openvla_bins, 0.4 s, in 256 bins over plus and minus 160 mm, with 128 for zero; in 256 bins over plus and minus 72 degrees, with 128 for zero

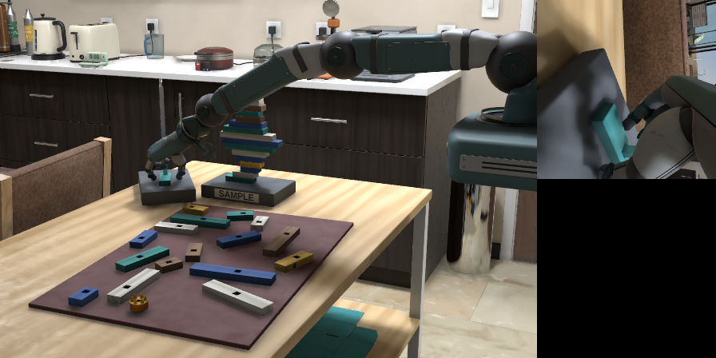R -257 -8 1779, -7 65 75, -99 3 -13, 31, tips 15 14 125, 15 76 125, 6 43 74. Base. Camera 526, -1 -96 -27

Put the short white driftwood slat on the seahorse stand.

150 125 87 119 132 132 73 128 130 128 128 128 128 128 128 128 128 128 128
